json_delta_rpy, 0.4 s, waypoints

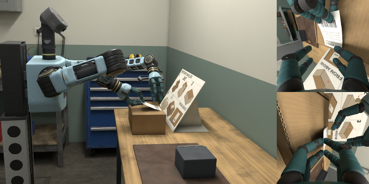R 502 -46 145, 85 -10 -52, 52 -6 85, 0, tips 19 -4 130, 19 8 130, -19 8 130, -19 -4 130. L 595 -38 175, 0 -73 -69, 14 68 -72, 55, tips 19 36 131, 19 -36 131, -19 -36 131, -19 36 131. Base. Camera 145 -1464 538, 23 95 -23, 97 -23 3

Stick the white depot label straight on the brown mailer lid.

{"right": {"position": {"x": -1.6, "y": -0.2, "z": -11.7}, "rotation": {"roll": 0.1, "pitch": 0.6, "yaw": 0.5}, "thumb": {"thumb_x": 0.0, "thumb_y": 6.0, "thumb_z": -2.7}, "index": {"index_x": 0.0, "index_y": -11.9, "index_z": -5.9}, "middle": {"middle_x": 0.0, "middle_y": -11.6, "middle_z": -5.4}, "ring": {"ring_x": 0.0, "ring_y": 9.8, "ring_z": -4.7}}, "left": {"position": {"x": -4.5, "y": -31.1, "z": -29.0}, "rotation": {"roll": -0.1, "pitch": -0.2, "yaw": 1.1}, "grip": 0.50, "thumb": {"thumb_x": 0.0, "thumb_y": 0.5, "thumb_z": 0.3}, "index": {"index_x": 0.0, "index_y": -0.4, "index_z": 0.0}, "middle": {"middle_x": 0.0, "middle_y": -0.4, "middle_z": 0.2}, "ring": {"ring_x": 0.0, "ring_y": 0.3, "ring_z": 0.3}}, "base": {"forward": -0.2, "left": 0.9, "turn_left": 0.0}}
